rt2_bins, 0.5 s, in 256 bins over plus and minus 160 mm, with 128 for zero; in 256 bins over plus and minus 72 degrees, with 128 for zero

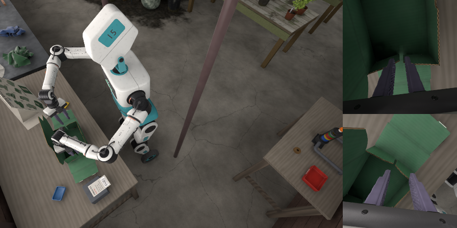R 488 -95 124, 1 12 -99, -88 -48 -6, 43. L 508 145 78, 1 0 -100, -100 -1 -1, 21. Base. Camera 278 771 1329, -34 -39 -85, -85 52 10

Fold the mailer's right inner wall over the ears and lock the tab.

0 130 77 122 118 128 183 148 128 128 128 128 128 128 206 128 128 128
